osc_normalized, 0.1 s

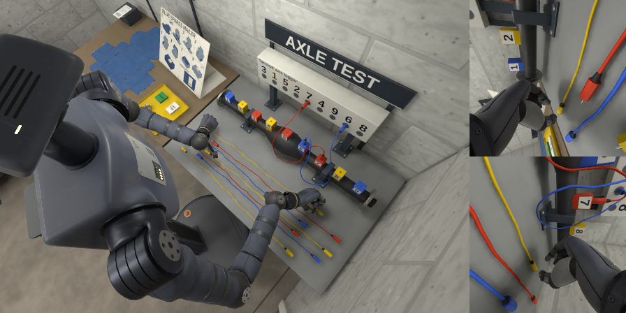R 535 -251 42, 31 -67 -67, 91 41 0, 12, tips 15 28 124, 15 66 125, 6 43 74, -10 40 66, -21 39 59. L 308 349 39, -21 71 -67, -96 -28 0, 12, tips 15 -28 125, 15 -66 125, 7 -43 74, -10 -40 66, -21 -39 60. Base. Camera 270 -334 1027, 7 42 -91, 88 -46 -14

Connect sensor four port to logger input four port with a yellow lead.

[-0.001, -0.004, -0.053, 0.000, 0.000, 0.007, 0.87, 0.000, 0.023, -0.006, 0.003, -0.020, -0.006, 0.000, 0.000, 0.000, 0.000, 0.000, 0.000, 0.000, 0.000, 0.000, -0.003, -0.001, -0.048, 0.000, 0.000, 0.000, 0.89, 0.003, -0.021, -0.006, 0.003, 0.023, -0.006, 0.000, 0.000, 0.000, 0.000, 0.000, 0.000, -0.001, 0.000, -0.006, 0.000, 0.000, 0.000]
